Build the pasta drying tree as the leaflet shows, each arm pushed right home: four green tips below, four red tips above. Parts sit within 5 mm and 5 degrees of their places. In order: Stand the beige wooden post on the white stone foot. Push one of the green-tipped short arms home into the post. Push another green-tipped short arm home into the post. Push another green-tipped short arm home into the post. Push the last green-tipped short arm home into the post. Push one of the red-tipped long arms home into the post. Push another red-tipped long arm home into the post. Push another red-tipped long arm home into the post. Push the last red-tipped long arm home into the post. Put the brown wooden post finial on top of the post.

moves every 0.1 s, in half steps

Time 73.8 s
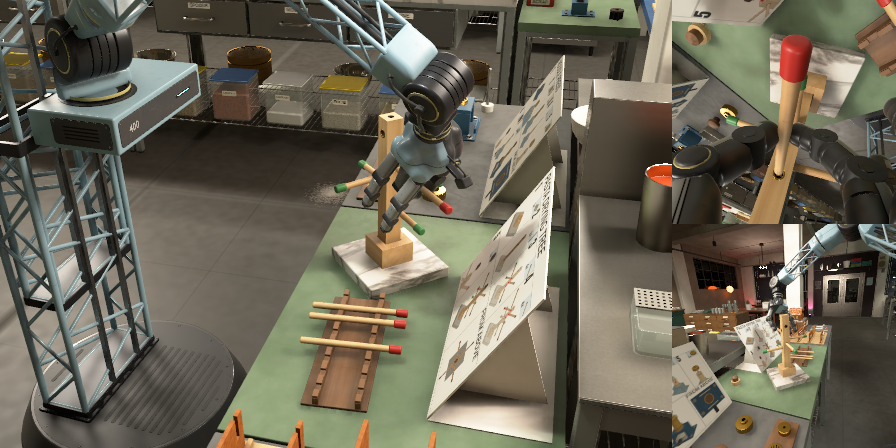C531 R536661546500586551414526457005t500485675i530595676m500513677r470596676e445545553

R492502516
R493500515
R493498515
R491500518
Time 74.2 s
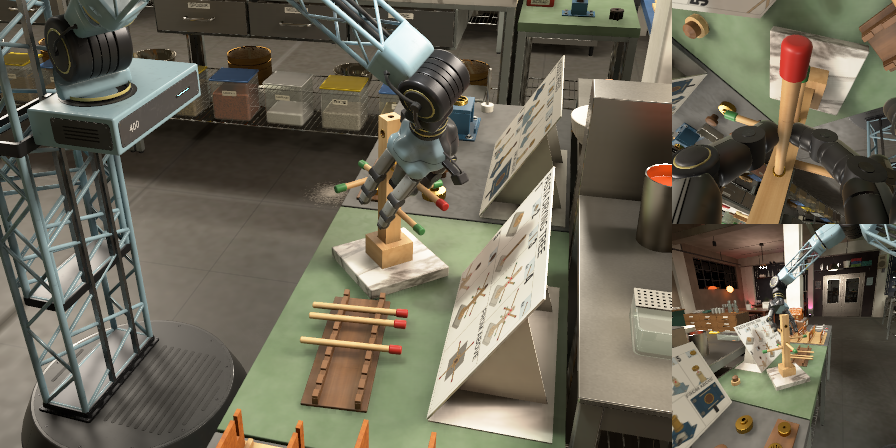C531 R535661549500586551414526456005t500485675i530595676m500513677r470596676e445543555

R489502522
R487500525
R486500527
R488498523
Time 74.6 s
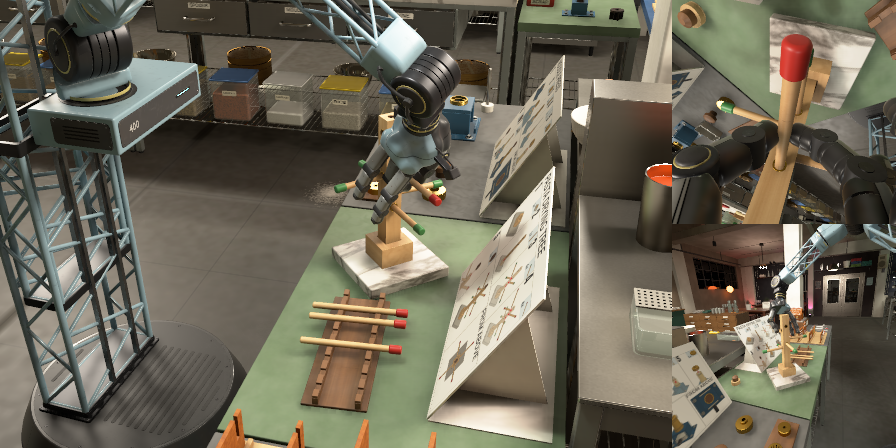C531 R532662555500586551414526456005t500485675i530595676m500513677r470596676e443540557

R494500513
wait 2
Rt500515493m500475488r500499500
R500498500t500504498m500492497r500499500
R501498498t500499500m500500501r500501500
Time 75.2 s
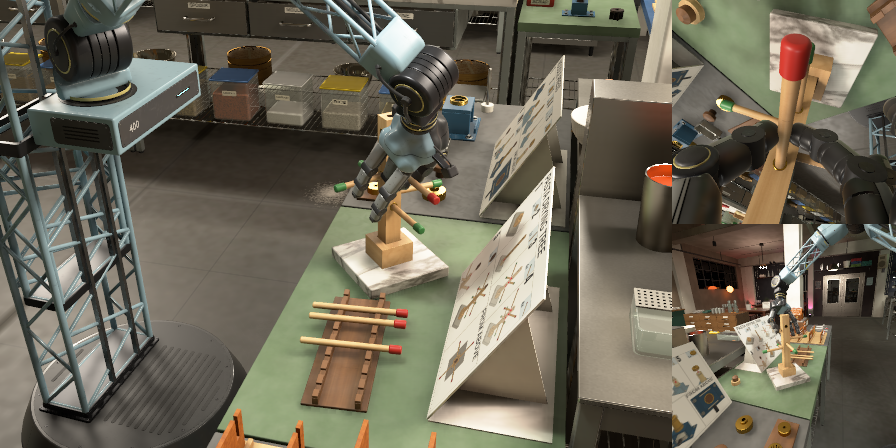C531 R532662556500586551414526456006t500484675i530595676m500513678r470595676e443539557

Rm500501500r500501500
hold
Rt500499500m500500499
Rt500497500m500502499
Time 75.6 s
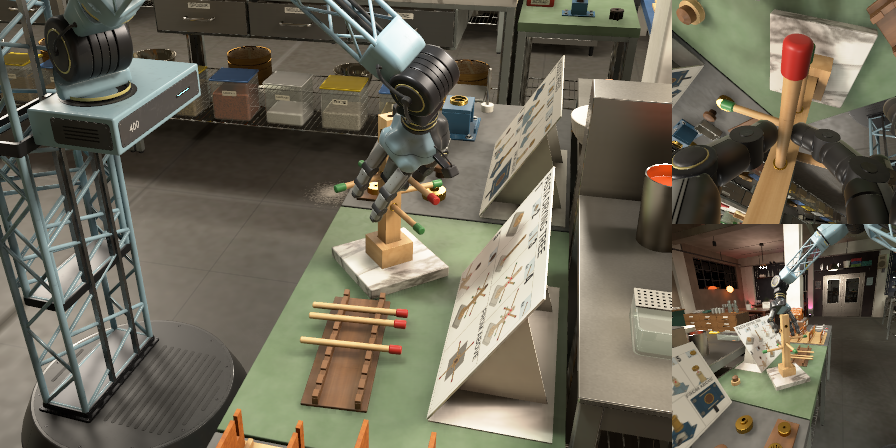C531 R532661555500586551414526456010t500482675i530595676m500515678r470596676e443539557

R498496499t500494500i500511495m500506499r500511494
R497492501t500494500i500520489r500517490
R496484500t500496500i500520488m500504500r500516490
R495474497t500499501i500515489m500501501r500515489
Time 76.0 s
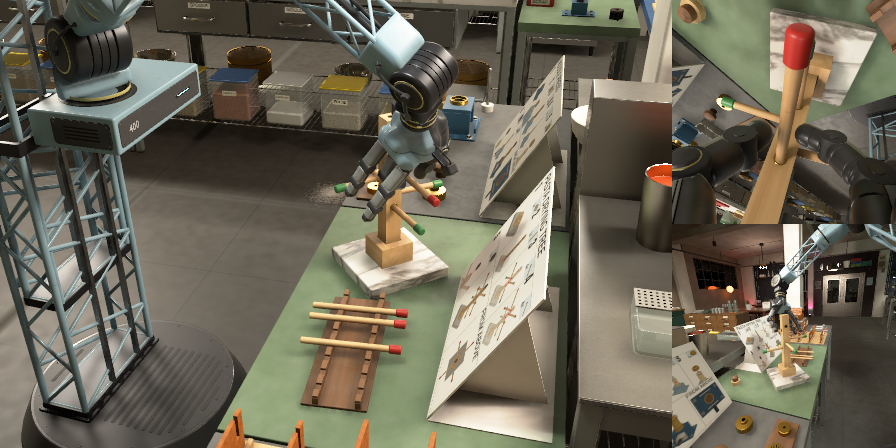C531 R532660555500586551414526456021t500477675i530613667m500521677r470610668e442538558

R491466495498500499500i500510492r500513490
R484466488491498495500i500507494r500510492
R477472481485496491500i500505496
R468486468473494483500e449444525
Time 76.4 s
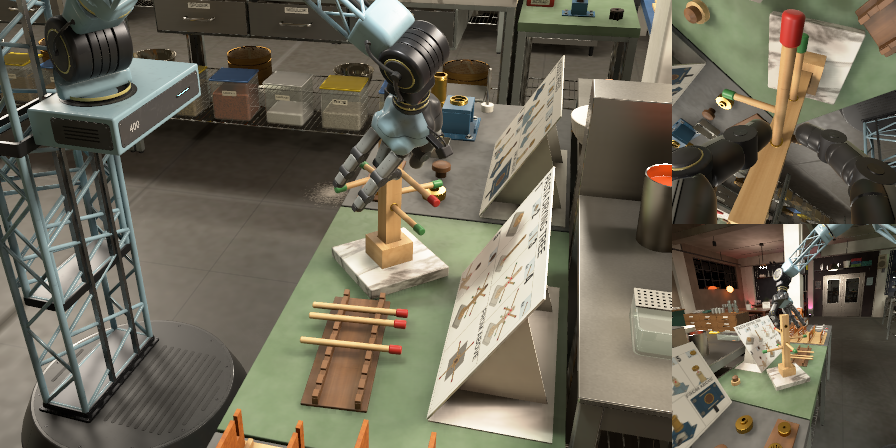C531 R529653553503589546416527453021t500477676i530624658m500521678r470623658e437531561

R461506460461492476500
R457522452454490472500r500501499
R456532450450488471500
R457544443446484474500
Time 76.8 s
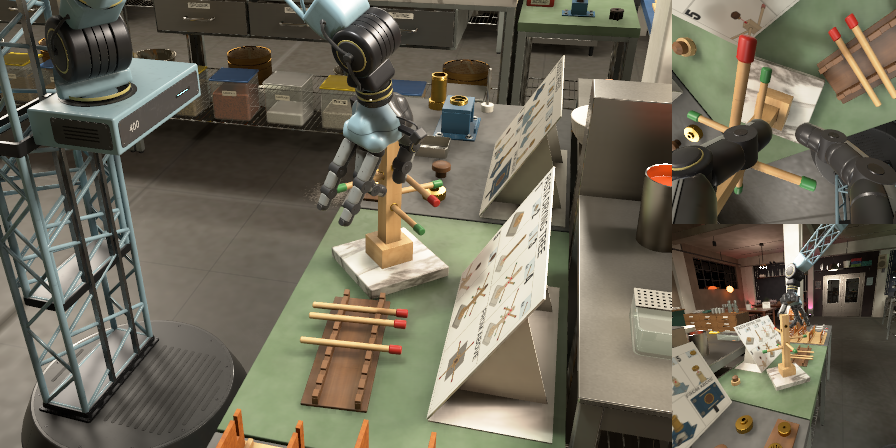C531 R520657542518597517425524439021t500477676i530625657m500521678r470624657e426518569

R461554441444480477500
R470558449449480483500
R480554460460480489500
R487552464473480502500
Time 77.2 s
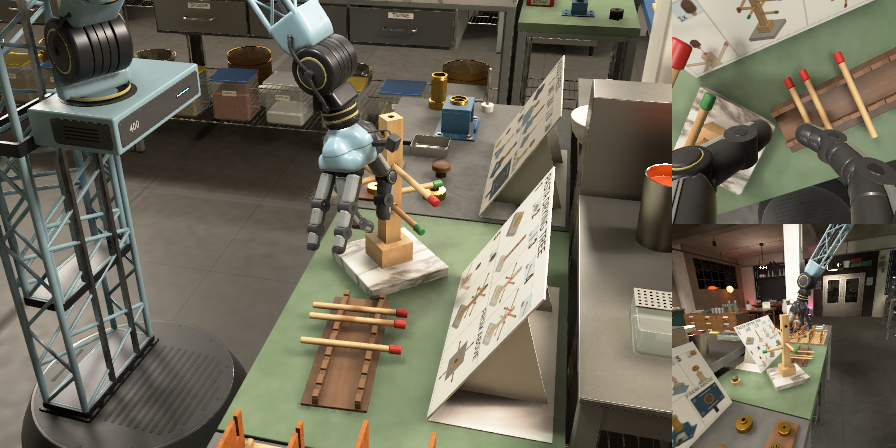C531 R514668531529595487438509422021t500477676i530625657m500521678r470624657e427515575

R490550463484480514500
R490556454494476529500
R485566444501474545500e563568454
R484568438505476553500e575584454
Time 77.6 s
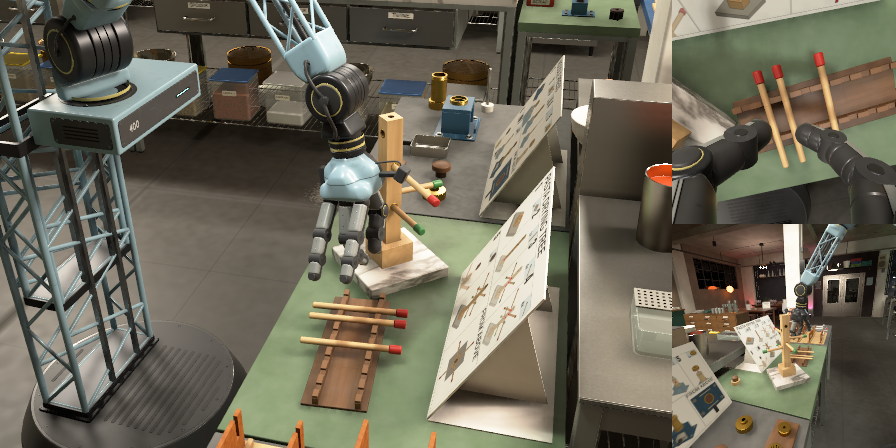C531 R510680522513598486453494412021t500477676i530625657m500521678r470624657e437525570

R484562441510478553500e583592464
R486556447511480551500
R489554453511484547500
R488554458513486543500
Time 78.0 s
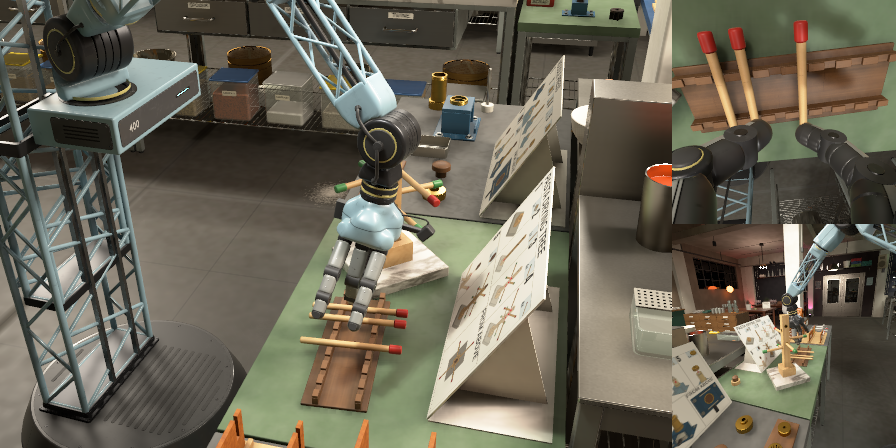C531 R506693510478597495470488405021t500477676i530625657m500521678r470624657e453545561

R489554460513486541500
R490558466511488535500
R493562472509492527500
R495544485505496515500
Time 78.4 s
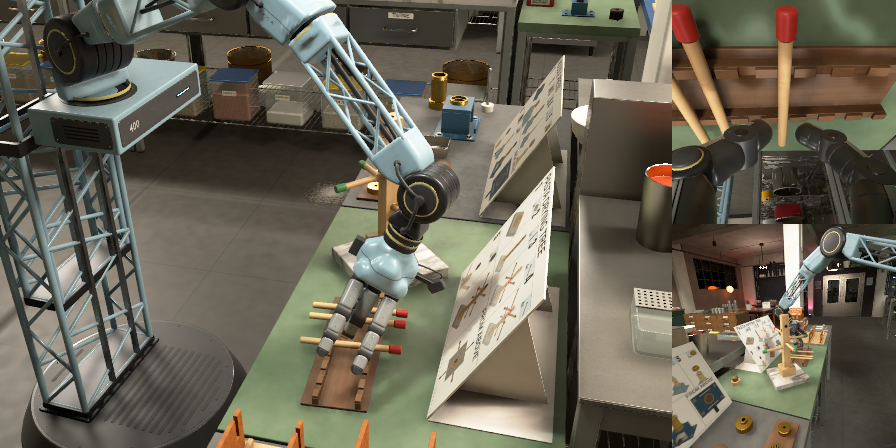C531 R503705503455589501480491402021t500477676i530625657m500521678r470624657e463568554

R498518496501498506500
hold
hold
R501510498t500502500m500498500
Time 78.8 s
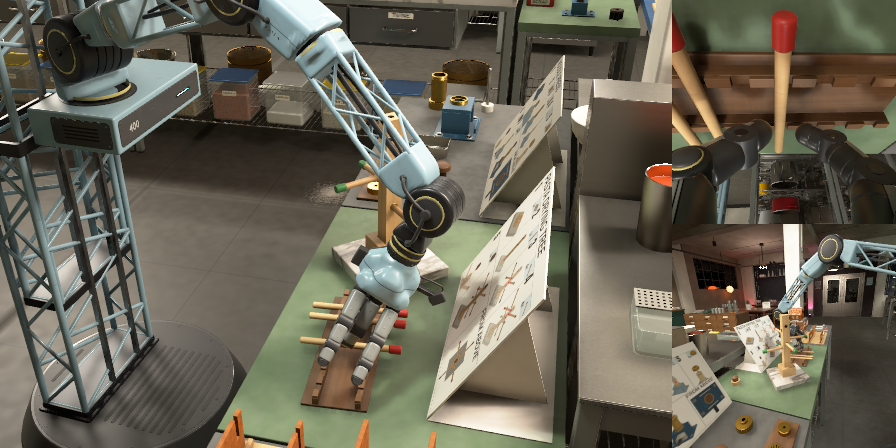C531 R503707502452588501481491402021t500477676i530625657m500521678r470624657e465572554

R502520501t500503499m500496499
R502526501t500509497i500497502m500487495r500496504
R502524501t500502499i500500499m500498499r500501500
R500518500t500506498i500499501m500492497r500497503
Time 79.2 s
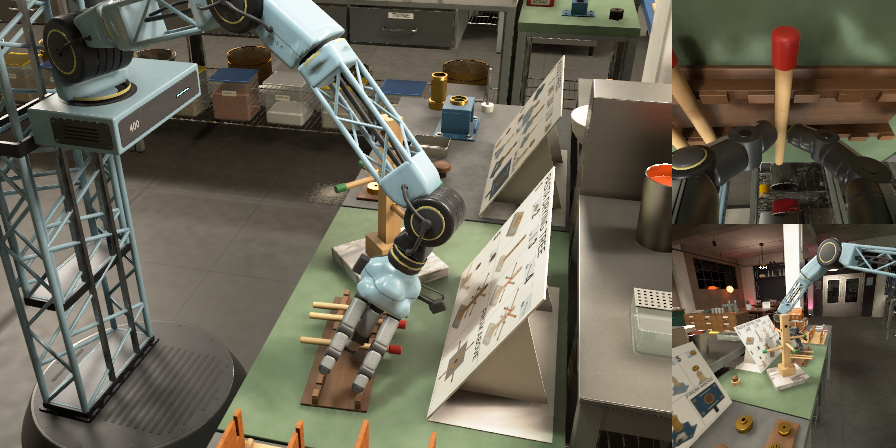C531 R504712502452588501481491402007t500482674i530622659m500512675r470624658e466575553

R500514500t500498502i500502498m500505503r500501499
R500508500t500499501m500501501
Rt500502499i500497503m500497499r500499500
Rt500505498i500495504m500493497r500494505
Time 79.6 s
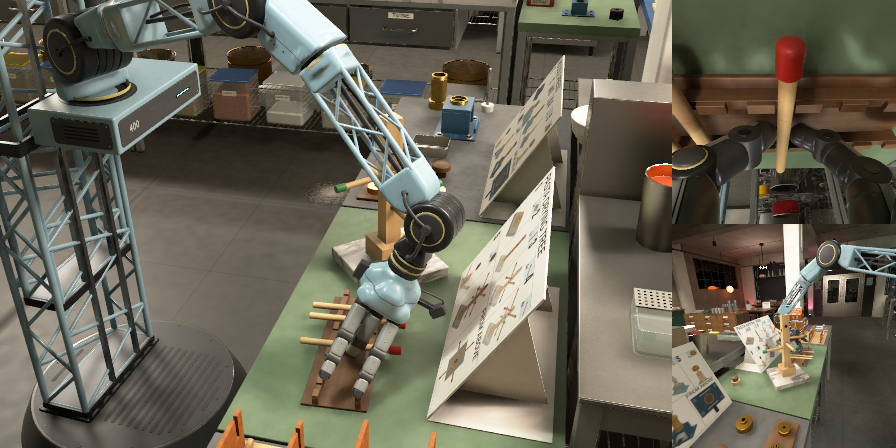C531 R504714502452588501481491402010t500481675i530621661m500515677r470622660e467577553

Rt500503499i500494505m500496499r500493505
Ri500496503r500498502
R497500501t500508498i500496503m500488496
Rt500515494i500496503m500478490r500502498
